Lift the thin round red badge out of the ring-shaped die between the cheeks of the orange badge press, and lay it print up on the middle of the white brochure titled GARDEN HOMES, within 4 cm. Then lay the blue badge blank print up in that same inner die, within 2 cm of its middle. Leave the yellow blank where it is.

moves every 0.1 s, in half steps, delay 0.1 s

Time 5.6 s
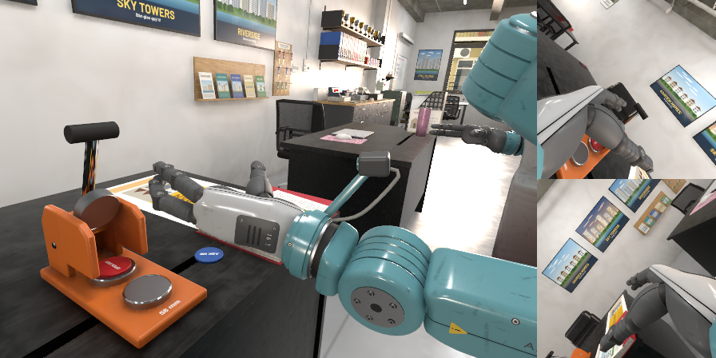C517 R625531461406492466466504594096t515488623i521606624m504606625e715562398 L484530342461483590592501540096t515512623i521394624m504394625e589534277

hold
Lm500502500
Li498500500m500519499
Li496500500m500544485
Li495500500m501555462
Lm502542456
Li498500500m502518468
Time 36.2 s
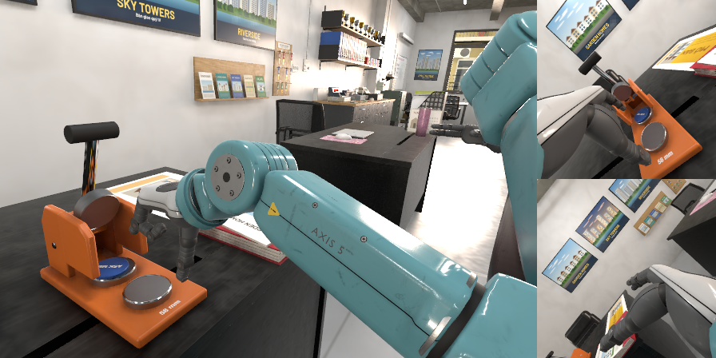C517 R625531461406492466466504594096t515488623i521606624m504606625e715562398 L464561349469593520578537450060t515505624i515402625m506457574e552542282

done
